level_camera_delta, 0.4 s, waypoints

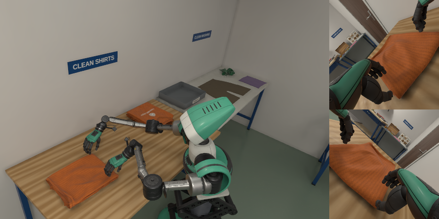R -353 1088 1200, -9 98 -17, -48 -19 -86, 49, tips 15 15 124, 21 79 125, 4 79 125, -12 80 122, -27 81 110. L -190 1090 1035, -13 99 -7, 88 15 44, 50, tips 15 -14 124, 21 -80 126, 4 -79 125, -13 -79 121, -27 -82 109. Base. Camera 1964, 6 51 86, 99 -11 0

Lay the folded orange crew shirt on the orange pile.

R500500500499500501500t500500500i500500500m500500500r500500500l500500500 L497508510499491501501t500500500i500501499r500500500l500500500 B500500500
